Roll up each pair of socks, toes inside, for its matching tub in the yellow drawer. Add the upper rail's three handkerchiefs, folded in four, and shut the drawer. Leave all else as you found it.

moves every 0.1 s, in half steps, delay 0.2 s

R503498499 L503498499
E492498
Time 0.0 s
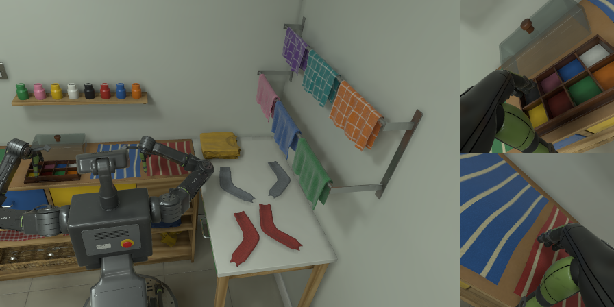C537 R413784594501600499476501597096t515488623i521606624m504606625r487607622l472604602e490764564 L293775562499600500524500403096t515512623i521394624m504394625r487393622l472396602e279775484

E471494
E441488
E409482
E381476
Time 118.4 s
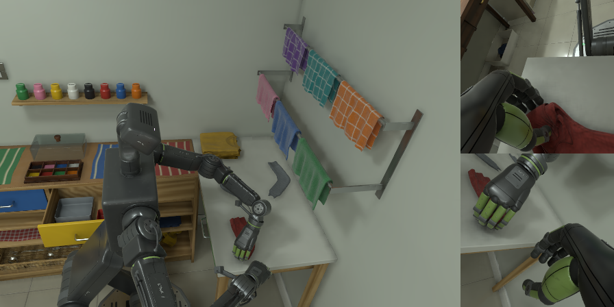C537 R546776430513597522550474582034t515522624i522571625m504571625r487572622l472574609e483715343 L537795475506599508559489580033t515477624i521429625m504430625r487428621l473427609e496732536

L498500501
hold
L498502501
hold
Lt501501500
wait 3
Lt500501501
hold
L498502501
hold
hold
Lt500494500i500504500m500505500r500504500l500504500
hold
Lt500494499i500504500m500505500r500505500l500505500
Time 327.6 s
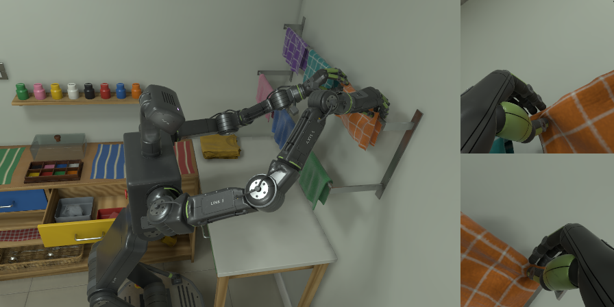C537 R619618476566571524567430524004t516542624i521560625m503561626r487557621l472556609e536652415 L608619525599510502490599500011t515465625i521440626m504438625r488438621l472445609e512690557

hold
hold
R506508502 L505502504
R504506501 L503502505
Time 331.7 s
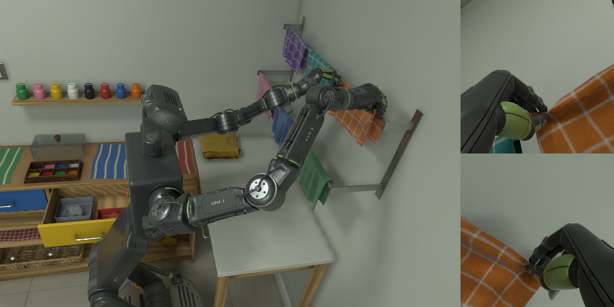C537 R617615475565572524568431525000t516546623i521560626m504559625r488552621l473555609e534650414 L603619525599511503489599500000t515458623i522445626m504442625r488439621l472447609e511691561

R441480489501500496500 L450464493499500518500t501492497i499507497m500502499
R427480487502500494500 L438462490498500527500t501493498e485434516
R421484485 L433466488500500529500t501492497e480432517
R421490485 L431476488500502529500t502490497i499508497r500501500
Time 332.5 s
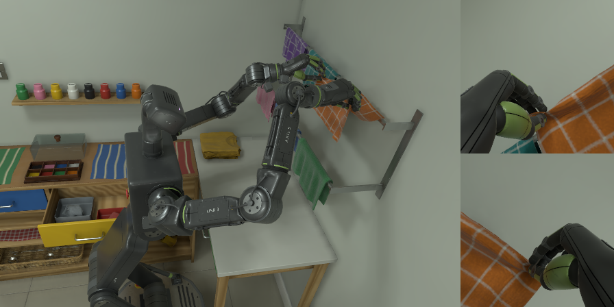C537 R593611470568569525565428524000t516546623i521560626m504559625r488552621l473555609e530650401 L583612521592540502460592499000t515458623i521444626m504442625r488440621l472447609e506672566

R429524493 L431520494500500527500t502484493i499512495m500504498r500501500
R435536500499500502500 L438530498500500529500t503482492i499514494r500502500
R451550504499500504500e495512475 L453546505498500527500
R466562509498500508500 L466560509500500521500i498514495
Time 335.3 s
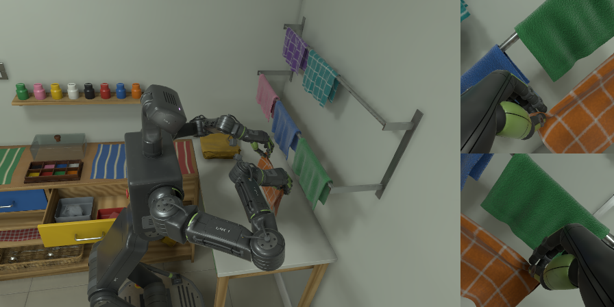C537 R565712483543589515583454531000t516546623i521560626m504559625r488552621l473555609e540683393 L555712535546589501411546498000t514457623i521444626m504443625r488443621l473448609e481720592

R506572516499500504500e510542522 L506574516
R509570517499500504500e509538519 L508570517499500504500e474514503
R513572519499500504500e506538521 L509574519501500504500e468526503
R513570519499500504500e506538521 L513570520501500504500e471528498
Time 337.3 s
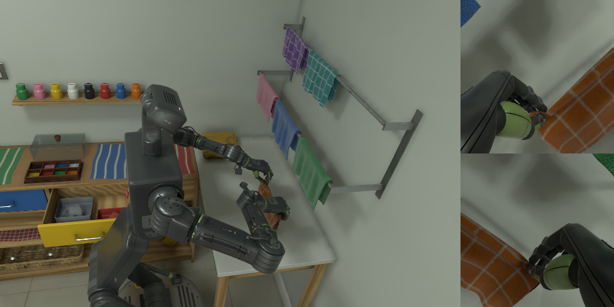C537 R574759496535593513587462532000t516546623i521560626m504559625r488552621l473555609e544707406 L564759547537593501407537499000t514457623i521444626m504443625r488443621l473448609e462736593

L499498498
hold
hold
hold
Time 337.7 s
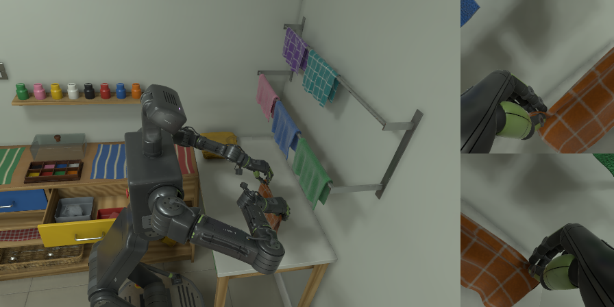C537 R574759495536593513587462532000t516546623i521560626m504559625r488552621l473555609e544707406 L564759547537593501407537499000t514457623i521444626m504443625r488443621l473448609e463736592

hold
hold
hold
hold
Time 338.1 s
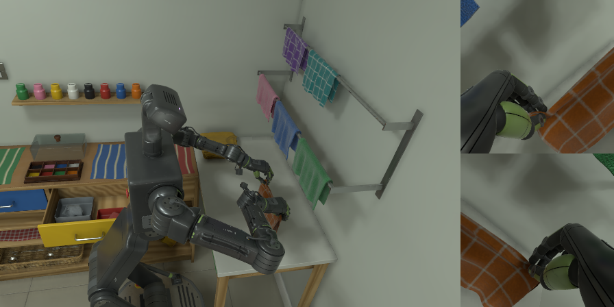C537 R574759495535593513587462532000t516546623i521560626m504559625r488552621l473555609e544707406 L564759547537593501407537499000t514457623i521444626m504443625r488443621l473448609e463736592

hold
R498508499 L496508499
R494520500 L492520498500498500500
R488530499 L487530496
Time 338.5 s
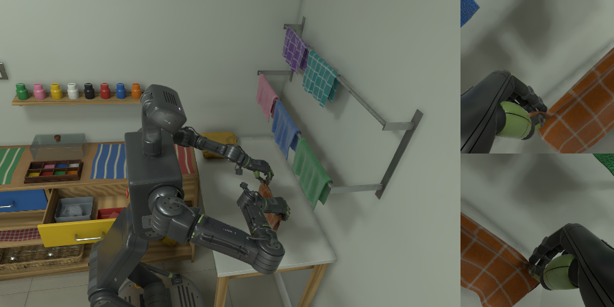C537 R574759495535593513587462532000t516546623i521560626m504559625r488552621l473555609e544707406 L564759547537593501407537499000t514457623i521444626m504443625r488443621l473448609e463736592

R480536496 L481536494
R470534495 L471534491
R461526492502500499500e495520503 L461528491499500498500
R457522491503500497500e496518501 L455522491499500496500
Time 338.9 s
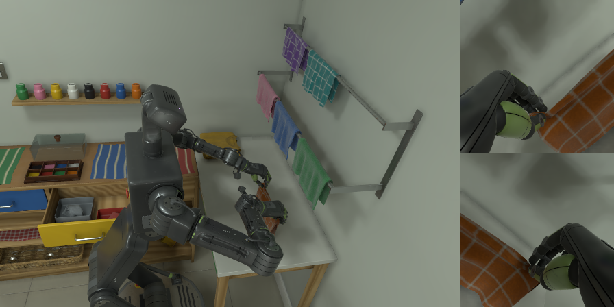C537 R572765495536593513587462532000t516546623i521560626m504559625r488552621l473555609e543711407 L562765546537593501407537498000t514457623i521444626m504443625r488443621l473448609e460739591

R455520491501500496500 L455520491502500494500
R457524489501500496500 L457522489502500494500
R459528490502500494500 L459526490500500494500
R461530491502500492500 L461530491500500494500
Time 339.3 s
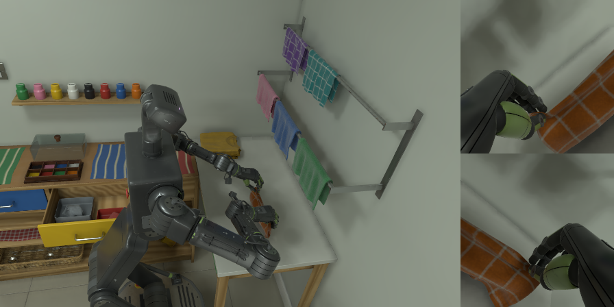C537 R563771494537592514586460532000t516546623i521560626m504559625r488552621l473555609e542716407 L553771544540592501408540498000t514457623i521444626m504443625r488443621l473448609e451742592

R462530493502500492500 L461532491500500492500e459510496
R462530493504500493500e489530509 L462532493500500492500e457510496
R463532491505500491500e489530509 L462532493501500490500e453514488
R463534491503500488500 L463532491501500490500
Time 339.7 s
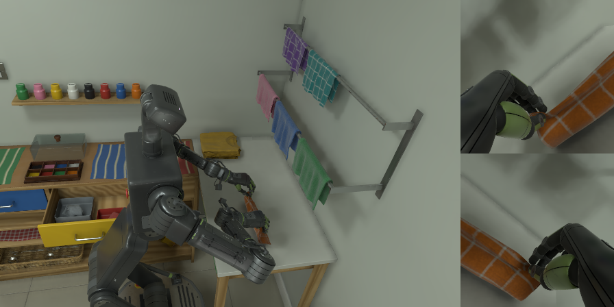C537 R555777492542590515584456531000t516546623i521560626m504559625r488552621l473555609e539723408 L545777543545589501411545497000t514457623i521444626m504443625r488443621l473448609e442745591

R463534491503500488500 L461532491500500487500
R463532491504500487500 L462532493500500485500
R463532491505500485500 L461532491500500485500
R461530491506500485500 L459528490500500485500
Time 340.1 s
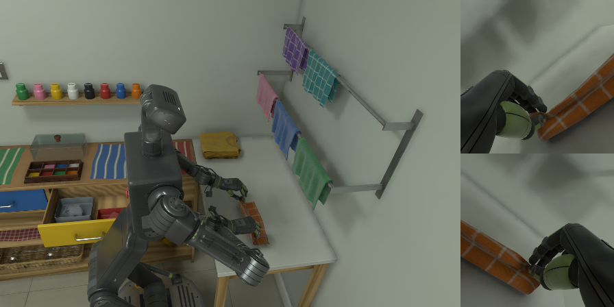C537 R547785491549586518580448530000t516546623i521560626m504559625r488552621l473555609e536731410 L537784541552585501415552497000t514457623i521444626m504443625r488443621l473448609e431748588

R459528490506500487500e464548496 L459524490502500486500
R459520492505500491500e458550487 L459518490501500490500
R463512491502500494500e461542484 L461512491500500494500
R471508491501500496500e470528487 L471508493501500496500
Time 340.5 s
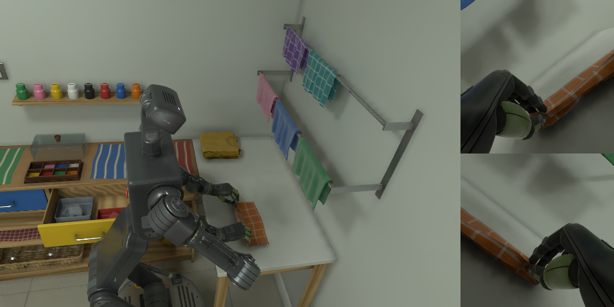C537 R539791489557579521574439527000t516546623i521560626m504559625r488552621l473555609e530741411 L529791540561579501421561498000t514457623i521444626m504443625r488443621l473448609e418752581

R479504494e479518492 L479504494
R488502497e489510495 L490500497501500498500
L498498499
hold
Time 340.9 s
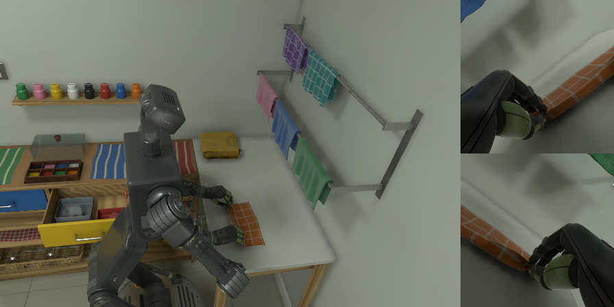C537 R533793488560577522572436527000t516546623i521560626m504559625r488552621l473555609e523748408 L523793538564577501423564498000t514457623i521444626m504443625r488443621l473448609e411752578

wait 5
Rt502515493i500489496 Lt502495499
Rt501506498i500491498m500495499r500502500l500501500e493504494 L498498499t501499500i499504498r500501500l500497500
Rt500493500i500497499m500499499r500506500l500505500 Lt501506501i500499499m500498501r500499500l500493500
Rt499489502i500499500m500500499r500507501l500506500 Lt501507501i500497499r500498500l499493500
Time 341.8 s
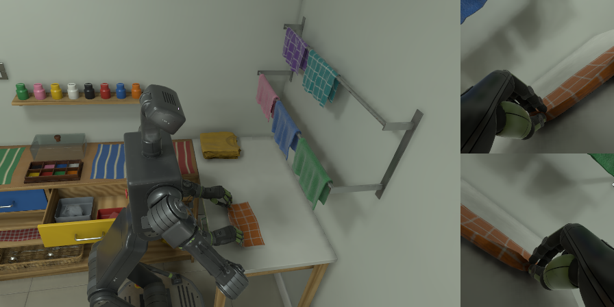C537 R532793487560577522572436527000t516546623i521560626m504559625r488552621l473555609e523748408 L522793538564577501423564498000t514457623i521444626m504443625r488443621l473448609e411752578

R499496498t499486501i500504500m500504500r500508501l500506500 L498496499t501510501i500493500m500495501r500495500l500494500
Rt499490501l500505500 Ll500494500
R496496499t500493500i500505500m500506500r500506500l500506500 L496496499t500506500i500494500m500495500r500495500l500493500
R494496498 L494494498
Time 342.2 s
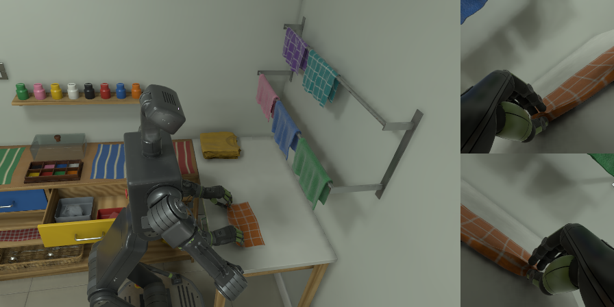C537 R532793487560577522572436527008t515536624i521559625m504559625r488559622l473561609e522749407 L522792538564577501423564498008t515465624i521441625m504441626r488441621l472440609e411751578

R483494493t500497500i500504500m500504500r500504500l500504500e488508492 L482492497t500504500i500496500m500496500r500496500l500495500e493488510
R469490486t500498500e472518481 L465490498
R472480481499500502500t500497500i500503500m500503500r500503500l500503500e479510473 L468480497501506502500t500503500i500497500m500497500r500497500l500497500
R495466475499496504500 L488462492502514509500
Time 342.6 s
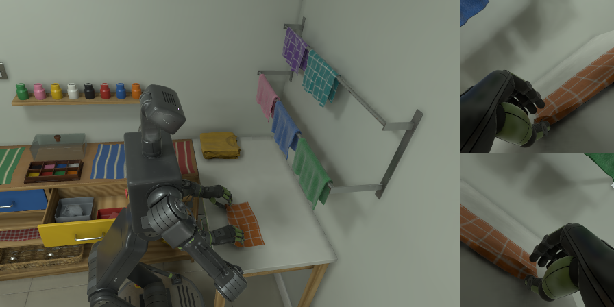C537 R531793487560577522572436527021t515529624i521564625m504565625r487565622l473567609e521749406 L520792538564577502423564498020t515471624i521435625m504436626r488435621l472433609e410750579

R519458472498494508500t500498500i500502500r500502500l500502500 L508456488500520513500t500502500m500498500r500498500
R533460474495494511500 L519460485501524517500l500499500
R534464477495494511500t500499500m500501500r500501500l500501500 L522464483503526518500l500499500
R532466476497494510500i500501500 L520466481503526518500
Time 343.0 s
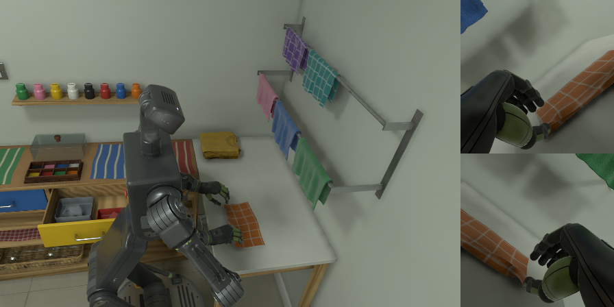C537 R528786482557579523574439529026t515526624i521567625m504568625r487568622l473570609e520747399 L517785537560580496420560505026t515473624i521432625m504433626r488432621l472430609e411743587

R532468476497494510500t500499500m500501500r500501500l500501500 L520472481501526517500
R533470474495494509500e516442459 L521478479503526518500
R533470474495492509500t501498500i500501500m500501500r500501500l500501500 L521484477504526516500
R535472473495492509500 L524490474506528516500
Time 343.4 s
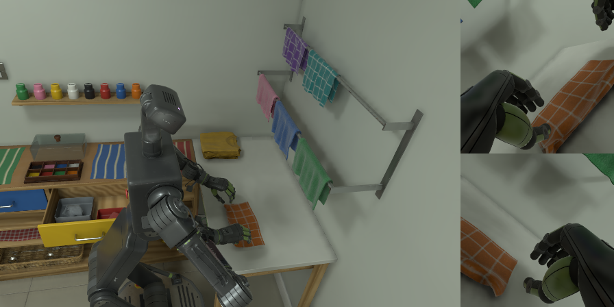C537 R536779477549584522577446534028t514525624i521569625m504569625r487569622l473571609e524736389 L521779533547587488416549523027t515474624i521432625m504432626r488432621l473430609e425735597

R535474473496494507500i500501500m500501500r500501500l500501500 L526496470506528514500
R535474473496494507500 L527496466507528512500
R535472473496492507500t500499500i500501500m500501500r500501500l500501500 L525496464507528512500
R535472473496492505500l500501500 L525496464507528512500
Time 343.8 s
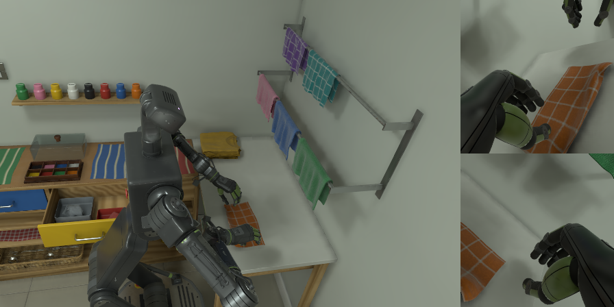C537 R543774472542588521578453540031t515524624i521570625m504570625r487570622l473572609e525724380 L526778527533593484417537542027t515474624i521432625m504432626r488432621l473429609e440729602

R533476472496494505500i500501500m500501500r500501500l500501500 L528498462507528512500
R535476475496494507500 L528498460507528511500
R535478475496494507500t500499500i500501500m500501500l500501500 L527498458508528509500
R535480475498494506500 L527500458508530509500
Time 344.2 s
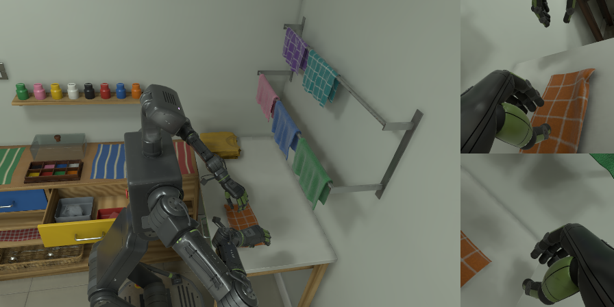C537 R551769466537591521578458546033t515523624i521571625m504571625r487571622l473573609e522713371 L531778519521596484425526561027t515474624i521432625m504432626r488432621l473429609e457725601

R532480476499494504500 L528500456508530509500
R532480476497494503500 L528500454510528507500
R532482476496494505500t500499500r500501500l500501500 L528502454511528505500
R532484478496496505500 L528504454509530505500
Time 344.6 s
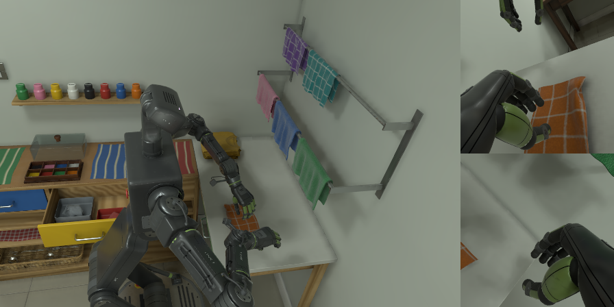C537 R559764460531593521578462551034t515522624i521571625m504571625r487572622l472574609e518705365 L537779510510599486440517578027t515474624i521432625m504432626r488432621l473429609e476719596

R532486478497496503500 L527506452509530505500
R531488480497494503500 L527506452509530505500
R529490479498494501500 L526506454509528505500
R526490483499496502500e499482498 L525506457508526502500
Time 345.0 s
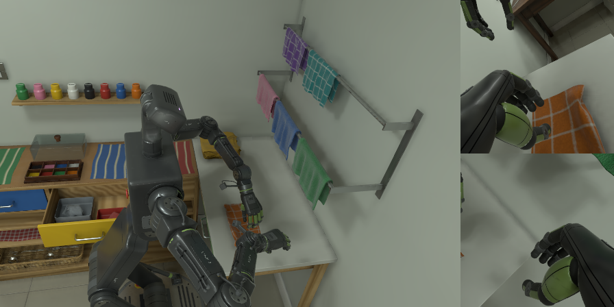C537 R566761455527594520577466554035t515522624i521571625m504571625r487573622l472574609e515700362 L544780500504600493458508590027t515474624i521432625m504432626r488432621l473429609e491716585

R521492485499496502500 L519506464506522500500
R515494490 L512504472504516499500
R508496494 L507502483504510499500
R502496499498500499500
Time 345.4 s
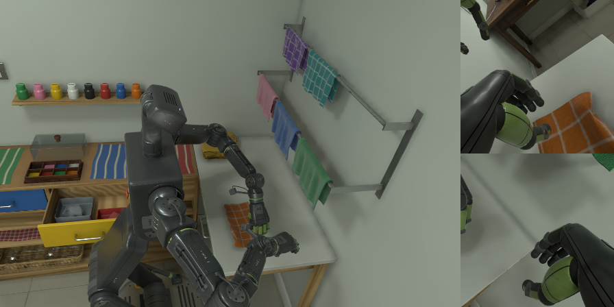C537 R573760451525595520575468558035t515522624i521571625m504571625r487573622l472575609e514697361 L549782490500600499477501597027t515474624i521432625m504432626r488432621l473429609e501717572

R498498501
hold
hold
hold
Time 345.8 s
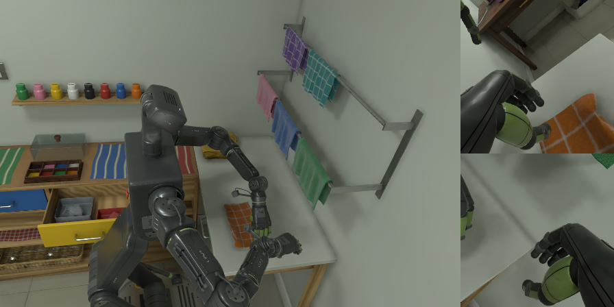C537 R574760450525595519575469558035t515522624i521571625m504571625r487573622l472575609e514697361 L551782488500600501481499598027t515474624i521432625m504432626r488432621l473429609e503717569

hold
R495498503
hold
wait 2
L489514503
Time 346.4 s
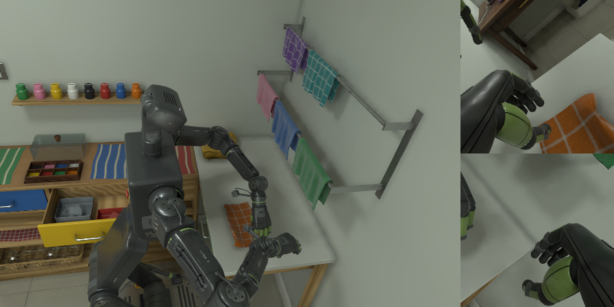C537 R574760451525595519575469558035t515522624i521571625m504571625r487573622l472575609e514697361 L551782488500600501481500598027t515474624i521432625m504432626r488432621l473429609e503717569

L482528505
L480534504e496512501
L482532505502500501500
L482534505
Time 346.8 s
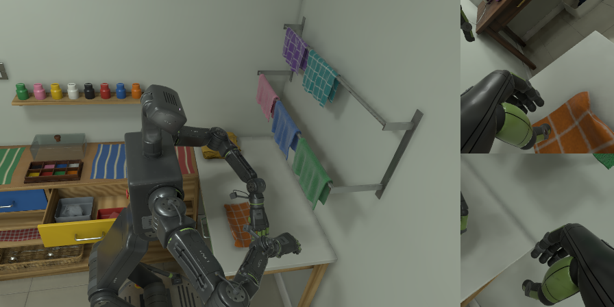C537 R574760451525595519575469558035t515522624i521571625m504571625r487573622l472575609e514697361 L549787489500600500481500598027t515474624i521432625m504432626r488432621l473429609e502719570

L482532505
L488518505
L493504502
hold
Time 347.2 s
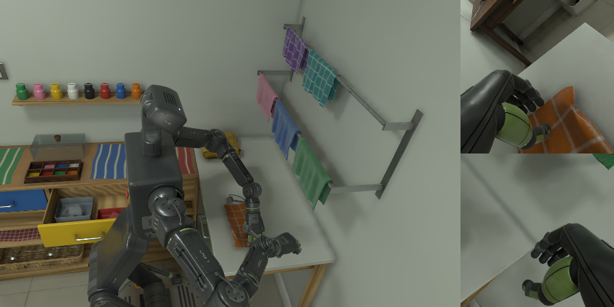C537 R574760451525595519575469558035t515522624i521571625m504571625r487573622l472575609e514697361 L545794489500600501481499598027t515474624i521432625m504432626r488432621l473429609e500722570

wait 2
L498498499
L498500499
L498502501
L498502501
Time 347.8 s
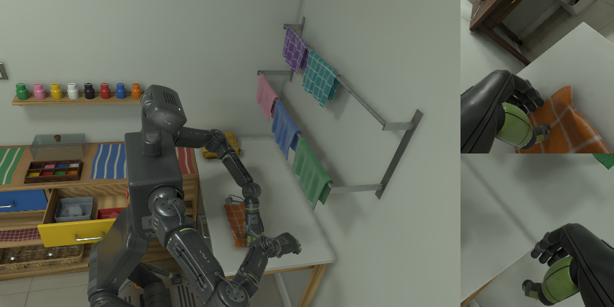C537 R574760451525595519575469558035t515522624i521571625m504571625r487573622l472575609e514697361 L545794489500600501481499598027t515474624i521432625m504432626r488432621l473429609e500722570

L498502501
L498502501
L499502502
L499502502
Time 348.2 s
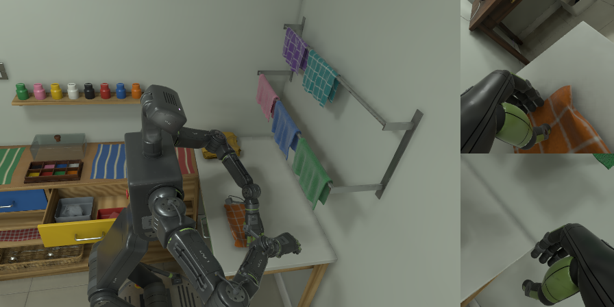C537 R574760451525595519575469558035t515522624i521571625m504571625r487573622l472575609e514697361 L545795489500600501481499598027t515474624i521432625m504432626r488432621l473429609e500723570

L498502501
L498502501
L498504501
hold
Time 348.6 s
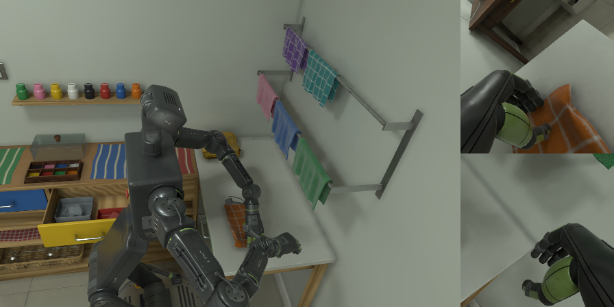C537 R574760451525595519575469558035t515522624i521571625m504571625r487573622l472575609e514697361 L545796489500600501481499598027t515474624i521432625m504432625r488432621l473429609e500723569

Lm501500500
Li500499501
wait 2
Lt500498500i500500501r500501500l500501500
Lt500495500i500505500m499504500r500504500l500505500
Lt500495500i500506500
Lt500495500i500507499m500504500r500504500l500505500
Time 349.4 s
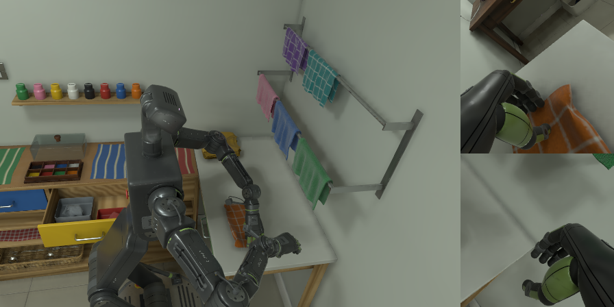C537 R574760451525595519575469558035t515522624i521571625m504571625r487573622l472575609e514697361 L545796489500600501481499598025t515473624i521434626m505433625r488432621l473430609e500723569

Lt500496500i500506500m500504500r500504500l500505500
L494502505t500495500i500505500m500504500r500504500l500505500
Lt500495500i500505500m500504500r500504500l500505500
Lt500495500i500506500m500505500r500504500l500505500
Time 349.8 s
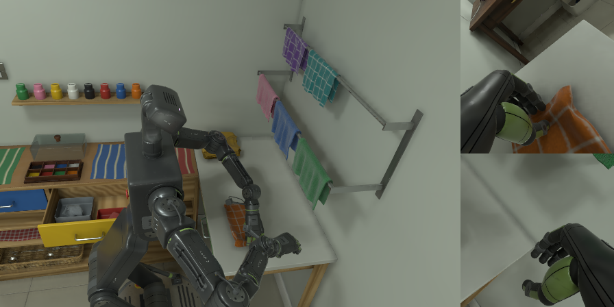C537 R574760451525595519575469558035t515522624i521571625m504571625r487573622l472575609e514697361 L545796489500600501481499598013t515468625i521441626m504439625r488438621l473437609e500723569

Lt500495500i500506500m500505500r500505500l500505500
L497504503t500494499i500507499m500505500r500505500l500506500
L497504503t500494499i500508498m500505500r500505500l500506500
Lt501494500m500505500r500505500l500506500
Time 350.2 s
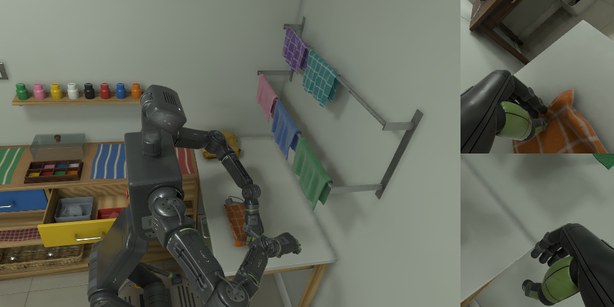C537 R574760451525595519575469558035t515522624i521571625m504571625r487573622l472575609e514697361 L545796489500600501481499598003t515463625i521446626m504444625r488443621l473443609e500723569

Li499503499m500505500r500505500l500505500
Lt501498499m500506499r500505500
L495502503t501492497i499506498m500502499r500505500
Lt503483494i499510496m501503498r500503500
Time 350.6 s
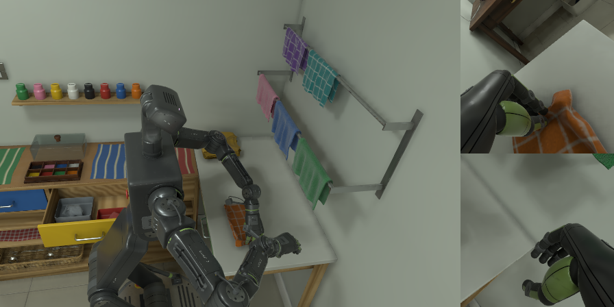C537 R574760451525595519575469558035t515522624i521571625m504571625r487573622l472575609e514697361 L545796489500600501481499598000t514462626i522449626m504449626r488449622l472450610e500723569

L497502503t504474490i498513494m501504497
Lt504473489i498514494m501506497
hold
hold
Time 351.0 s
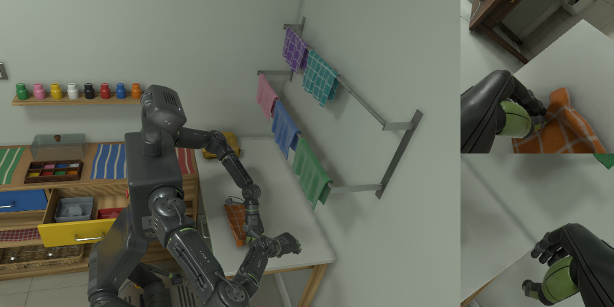C537 R574760451525595519575469558035t515522624i521571625m504571625r487573622l472575609e514697361 L545796489500600501481499598000t513461625i519449625m504450625r488453622l472451610e500723569

hold
hold
L496492505498498499500
L495482509496498499500
L495468515492500498500
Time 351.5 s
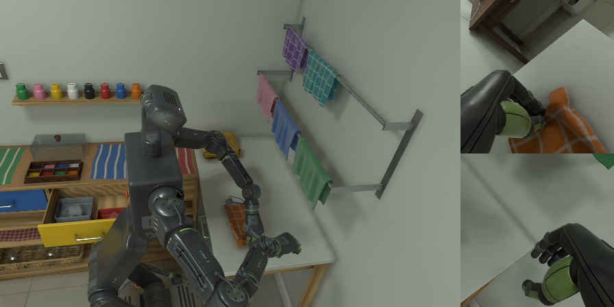C537 R574760451525595519575469558035t515522624i521571625m504571625r487573622l472575609e514697361 L545796489500600501481499598000t513461625i519450626m505451625r488453622l472451610e500723569

L494458519488500499500
L495456524486500498500t505475490
L492460527484500497500
L490464533484500497500
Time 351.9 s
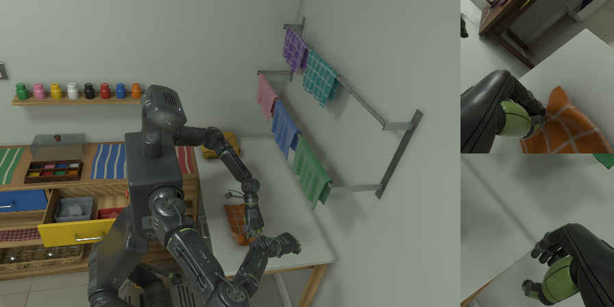C537 R574760451525595519575469558035t515522624i521571625m504571625r487573622l472575609e514697361 L545789492501600494480506598000t512460625i519449626m505453624r488453622l472451610e497722575

L491466537484500497500
L491470539484500497500
L488474540485500495500
L489480538486500498500
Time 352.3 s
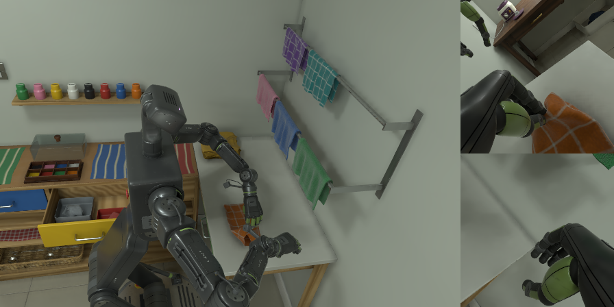C537 R574760451525595519575469558035t515522624i521571625m504571625r487573622l472575609e514697361 L543781499503598482480518596000t513458624i519449626m505452624r488453622l472451610e490722583

L489484536486500498500e468504524
L491488529490500499500
L494490521492500498500
hold
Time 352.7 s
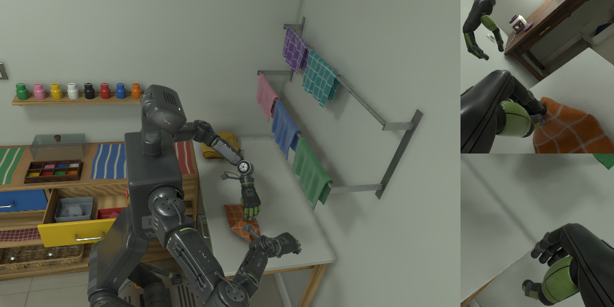C537 R574760451525595519575469558035t515522624i521571625m504571625r487573622l472575609e514697361 L541777507506596472481528594000t513458624i519449626m505452624r488453622l472451610e481723590

L497498503
hold
hold
hold
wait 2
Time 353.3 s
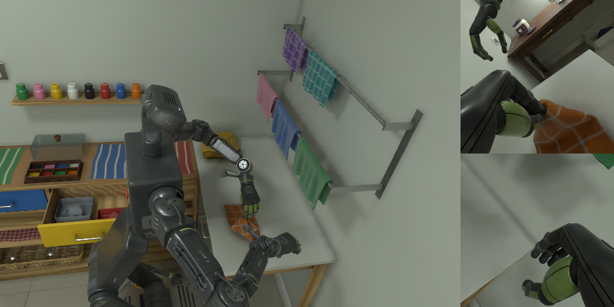C537 R574760451525595519575469558035t515522624i521571625m504571625r487573622l472575609e514697361 L541776508506595470481531593000t513459624i519449626m505452624r488453622l472451610e479724591

hold
L500502492502500501500
L503504482506500502500
L505510470510500503500
L505514462514500502500
L508516461516500503500
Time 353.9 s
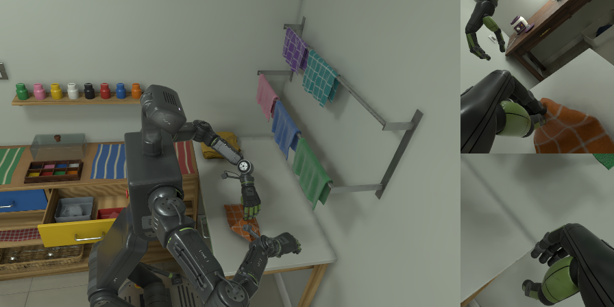C537 R574760451525595519575469558035t515522624i521571625m504571625r487573622l472575609e514697361 L542777506505596473481528594000t513458624i519449626m505452624r488453622l472451610e481724590

L508520461516500503500
L505522462518500503500
L504524466518500503500
L505528468520500504500e542486456
